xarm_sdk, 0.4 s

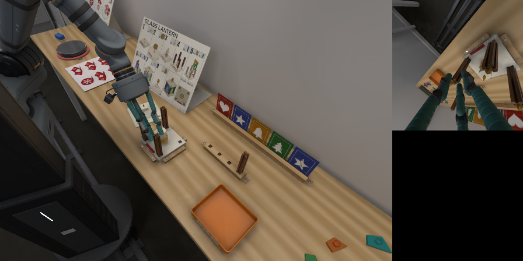R -92 -416 934, -54 -19 -82, 77 28 -58, 31. Base. Camera -571 -370 1490, 60 -25 -76, -36 -93 2
arm.set_servo_cartesian([-92.3, -415.5, 933.8, -144.7, -0.2, 109.9])
arm.set_gripper_position(208)
base.move(0.0, 0.0, 0.0)

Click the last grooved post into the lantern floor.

arm.set_servo_cartesian([-116.0, -461.9, 979.6, -144.7, 0.1, 109.9])
arm.set_gripper_position(254)
base.move(-0.1, 0.0, 0.0)
